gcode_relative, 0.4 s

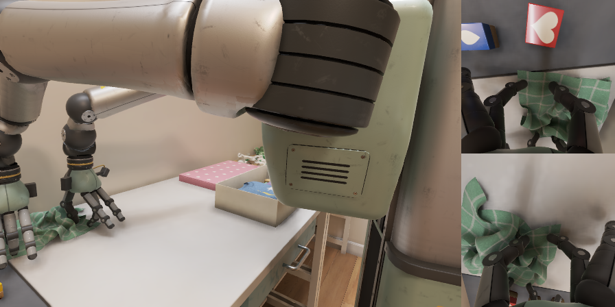R 640 -9 18, 1 2 -100, -99 -12 -1, 27, tips 0 -23 145, 23 102 129, 0 22 146, -23 103 129. L 681 138 18, -1 0 -100, 90 -44 -1, 34, tips 0 27 145, 23 -102 129, 0 -26 146, -23 -103 129. Base. Camera 64 481 352, 31 -93 -19, -95 -32 5

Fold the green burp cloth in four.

T1 G91 G1 X1.0 Y0.3 Z0.2 A0.0 B0.0 C0.0 S21.5
T1 M100 (thumb) 0.0 5.0 -0.9
T1 M100 (middle) 0.0 -3.7 -0.8
T2 G91 G1 X0.1 Y0.2 Z-0.3 A0.0 B0.0 C0.0 S28.5
T2 M100 (thumb) 0.0 -4.3 -0.6
T2 M100 (middle) 0.0 4.0 -0.4
